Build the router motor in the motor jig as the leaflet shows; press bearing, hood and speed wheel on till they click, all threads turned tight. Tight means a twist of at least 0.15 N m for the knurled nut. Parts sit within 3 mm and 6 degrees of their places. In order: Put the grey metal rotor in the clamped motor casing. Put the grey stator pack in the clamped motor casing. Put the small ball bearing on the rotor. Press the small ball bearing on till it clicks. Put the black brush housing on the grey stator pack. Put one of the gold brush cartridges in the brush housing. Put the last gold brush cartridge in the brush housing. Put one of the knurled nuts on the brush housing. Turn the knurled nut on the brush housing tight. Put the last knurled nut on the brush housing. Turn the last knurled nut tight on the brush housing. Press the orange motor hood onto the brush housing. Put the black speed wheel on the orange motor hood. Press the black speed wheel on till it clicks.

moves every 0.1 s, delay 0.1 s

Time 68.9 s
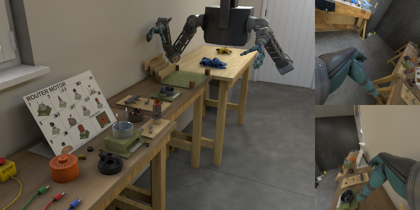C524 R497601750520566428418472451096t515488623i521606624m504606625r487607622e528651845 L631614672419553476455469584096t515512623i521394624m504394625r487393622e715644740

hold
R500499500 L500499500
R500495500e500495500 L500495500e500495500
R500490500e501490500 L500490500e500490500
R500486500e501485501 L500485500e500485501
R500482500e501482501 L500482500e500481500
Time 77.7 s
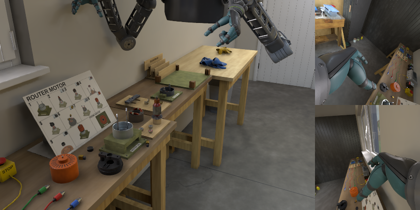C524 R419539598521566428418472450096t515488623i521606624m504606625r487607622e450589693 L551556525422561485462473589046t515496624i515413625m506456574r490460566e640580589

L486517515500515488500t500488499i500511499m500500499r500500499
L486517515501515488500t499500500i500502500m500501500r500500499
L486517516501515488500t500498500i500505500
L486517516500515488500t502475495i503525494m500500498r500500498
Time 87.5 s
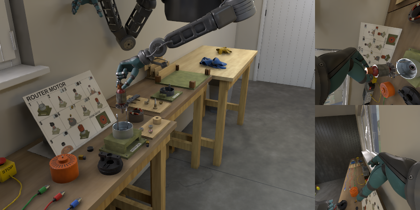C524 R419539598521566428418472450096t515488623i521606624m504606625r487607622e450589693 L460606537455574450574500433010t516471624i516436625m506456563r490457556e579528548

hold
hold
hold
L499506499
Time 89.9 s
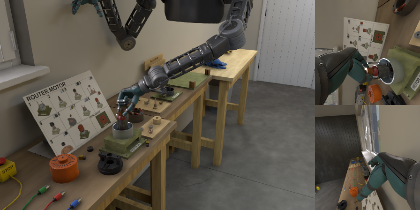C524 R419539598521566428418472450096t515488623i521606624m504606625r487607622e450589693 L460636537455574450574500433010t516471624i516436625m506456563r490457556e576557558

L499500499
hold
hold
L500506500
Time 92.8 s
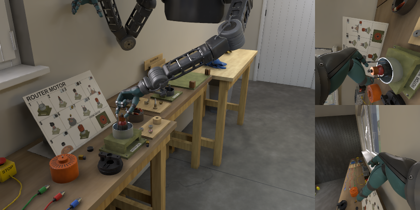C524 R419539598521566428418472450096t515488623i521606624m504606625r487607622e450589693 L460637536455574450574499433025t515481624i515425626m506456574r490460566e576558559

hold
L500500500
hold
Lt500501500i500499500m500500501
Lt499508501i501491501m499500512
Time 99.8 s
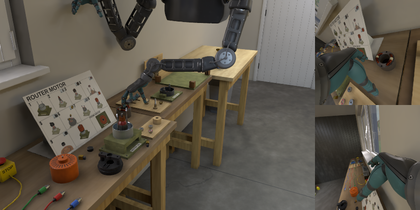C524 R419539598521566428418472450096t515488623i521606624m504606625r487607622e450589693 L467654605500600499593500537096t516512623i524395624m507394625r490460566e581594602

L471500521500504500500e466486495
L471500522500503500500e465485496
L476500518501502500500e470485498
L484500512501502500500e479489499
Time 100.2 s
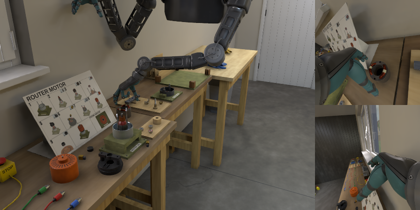C524 R419539598521566428418471450096t515488623i521606624m504606625r487607622e450589693 L456655614500600500595500532096t516512623i524395624m507394625r490460566e568589601

L490500507e487492499
L496501503
hold
hold
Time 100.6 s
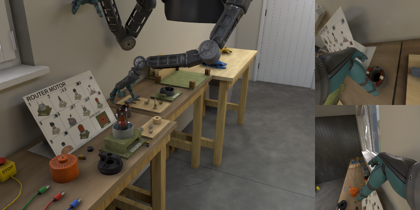C524 R419539598521566428418472450096t515488623i521606624m504606625r487607622e450589693 L452654616500600501595500531096t516512623i524395624m507394625r490460566e561586601

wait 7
Le497496494
Le494491486
L500500500e491487482
Le490486483
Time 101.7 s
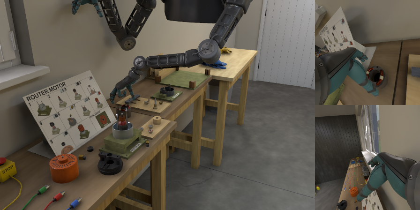C524 R419539598521566428418472450096t515488623i521606624m504606625r487607622e450589693 L452654616500600500595500531096t516512623i524395624m507394625r490460566e560584598

L500502501e492488488
L500508500e496497499
L500514500
L500519501
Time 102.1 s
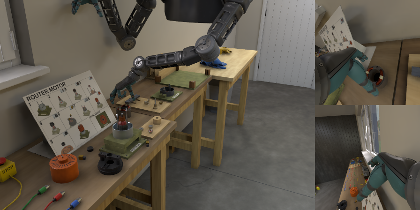C524 R419538598521566428418471450096t515488623i521606624m504606625r487607622e450589693 L452656616500600500595500531096t516512623i524395624m507394625r490460566e557580594

L500521500499501500500
L500520500
L500516500
L500512501e496499505
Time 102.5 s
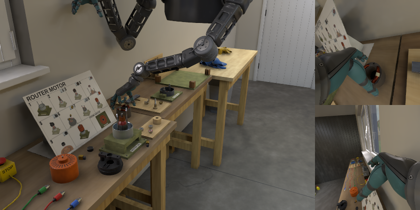C524 R419539598521566428418472450096t515488623i521606624m504606625r487607622e450589693 L452664616500600500595500530096t516512623i524395624m507394625r490460566e556581598

L500508500e496497501
hold
hold
hold
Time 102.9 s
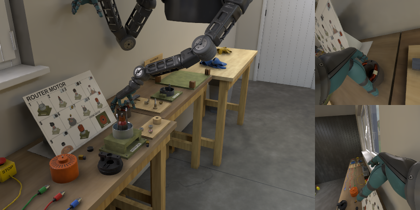C524 R419538598521566428418472450096t515488623i521606624m504606625r487607622e450589693 L452668616500600500595500530096t516512623i524395624m507394625r490460566e554581599

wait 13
Lt499491501i500508501m500506500
hold
Li500507500m500506500
Lt500495500i500505500m500506500
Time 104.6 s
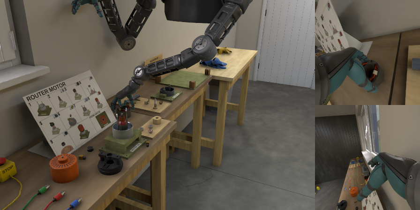C524 R419539598521566428418472450096t515488623i521606624m504606625r487607622e450589693 L452668616500600500595500530088t515504624i524402625m506399625r490460566e554581599

Lt500495500i500505500m500506500
Lt500495500i500506500m500506500
Lt500494500i500501500m500505500
Lt500499500m500501500
Lt501485501i499508501m500507500r500500499
Lt501471499i499517501m500514500r500500497
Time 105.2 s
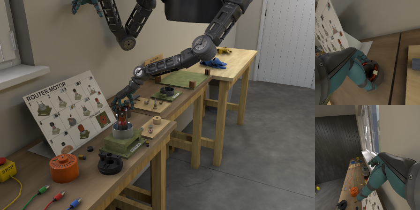C524 R419539598521566428418472450096t515488623i521606624m504606625r487607622e450589693 L452668616500600500595500530078t515499624i524406625m506405625r490460566e554581599

Lt502461495i499522500m500519498
Lr500500497
Lm500518498r500500497
hold
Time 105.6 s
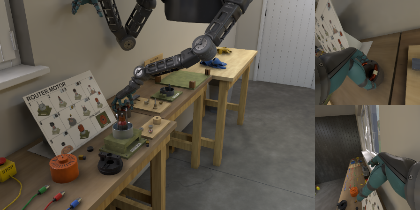C524 R419539598521566428418472450096t515488623i521606624m504606625r487607622e450589693 L452668616500600500595500530074t515496625i525407625m506407625r490460562e554581599

Lr500500497
L500498501
L500490500r500499497e505503497
L501480499500502500500e511505493
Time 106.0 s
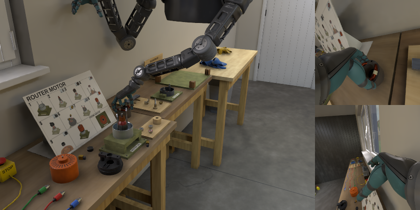C524 R419539598521566428418472450096t515488623i521606624m504606625r487607622e450589693 L452667616500600500595500530074t515496625i525407625m506407625r490460559e554581599

L502468496500506501500e518506486
L505461492500510501500i497521500r500499499e519501477
L510467488500515500500
L511475486500518500500
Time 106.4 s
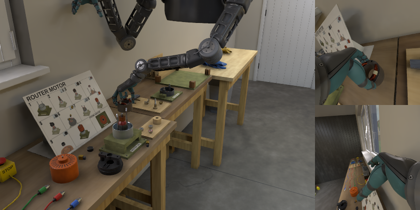C524 R419539598521566428418472450096t515488623i521606624m504606625r487607622e450589693 L454656614500600500598500520074t515496625i524407626m506407625r490458557e561583594

L513481486500518500500r499499499
L513481487500518500500
L513482487500519500500
L512481486501519500500
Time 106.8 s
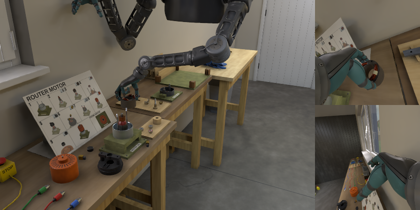C524 R419539598521566428418472450096t515488623i521606624m504606625r487607622e450589693 L460648608500600499600500493074t515496625i524407626m506407625r489457556e567578580

L513481486501518500500e506477471
L513482486500518500500e505476474
L513482486500518500500e504477477
L513482486500518500500e505479480
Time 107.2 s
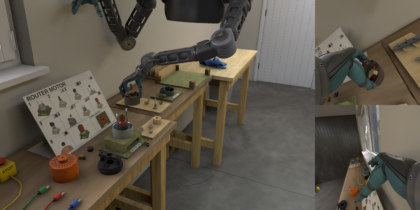C524 R419539598521566428418472450096t515488623i521606624m504606625r487607622e450589693 L466642603500600499594500466074t515496625i524407626m506407625r489457556e570569569

L513482485500518499500e505481483
L513482485500519499500e505484487
L512480486500519500500e506487489
L513481486500518500500e506490491
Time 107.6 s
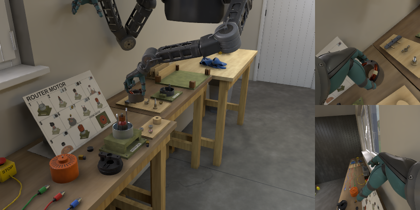C524 R419538598521566428418472450096t515488623i521606624m504606625r487607622e450589693 L472635597500600499581500442074t515496625i524407626m506407625r489457556e573561562

L513482487500518500500e505492492
L513481486500518500500e504492493
L513481486500519500500e502492494
L513481486501519500500e501491495
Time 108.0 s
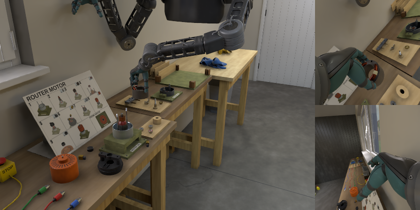C524 R419539598521566428418472450096t515488623i521606624m504606625r487607622e450589693 L477628591499600499563500422074t515496625i524407626m506407625r489457556e576558558

L513482486500518500500e500491495
L512482486500517500500e499491495
L510485488500515499500e498494497
L508487491500512499500e498494497
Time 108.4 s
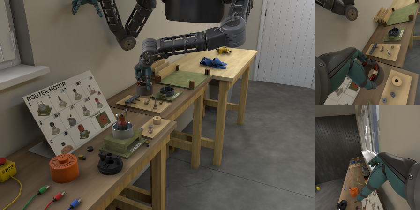C524 R419539598521566428418472450096t515488623i521606624m504606625r487607622e450589693 L483621586499600500541500409074t515496625i524407626m506407625r489457556e577554556

L505490494500508500500e498493497
L503493496500505500500
hold
L500497500
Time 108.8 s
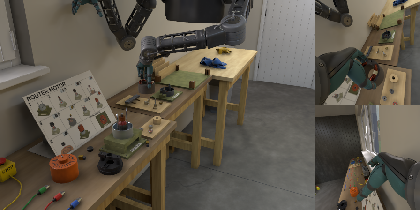C524 R419539598521566428418472450096t515488623i521606624m504606625r487607622e450589693 L485619583500600500530500405074t515496625i524407626m506407625r489457556e576552555

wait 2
B501500500
B508500500
B521500500
B536501500
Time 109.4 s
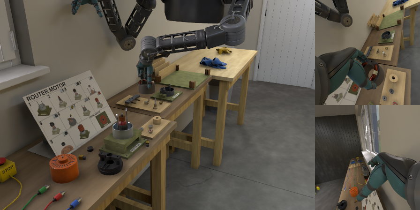C524 R419539597521566428418472450096t515488623i521606624m504606625r487607622e449589692 L485619583500600500530500405074t515496625i524407626m506407625r489457556e576552554

B549501499
B557500499
B561500499
B562500500
